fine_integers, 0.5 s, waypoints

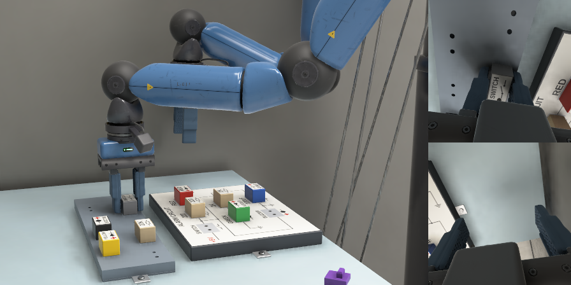R 393 -190 919, 5 0 -100, 0 -100 0, 94. L 535 7 832, 0 0 -100, -100 -9 0, 31. Camera 632 1140 1197, -22 -95 -22, -97 22 0
39274,-18989,91887,-31365,-19,-718,9400,53513,654,83231,23206,-21132,-26,3064

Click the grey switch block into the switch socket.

39311,-18971,91869,-31365,-22,-717,9400,53483,670,84159,23189,-21148,-27,0
